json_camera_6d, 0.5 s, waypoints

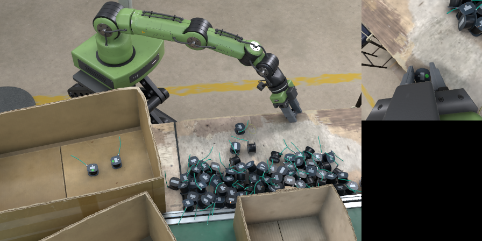R 407 -21 1772, 51 74 44, -51 67 -54, 38. Camera 2148, 0 -63 -78
{"arm": {"position": [0.407, -0.021, 1.772], "rotation": [0.691, -0.056, -0.721, -0.508, 0.671, -0.539], "gripper": 0.038}}

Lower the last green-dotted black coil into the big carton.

{"arm": {"position": [0.408, -0.028, 1.763], "rotation": [0.695, -0.052, -0.717, -0.508, 0.670, -0.541], "gripper": 0.000}}
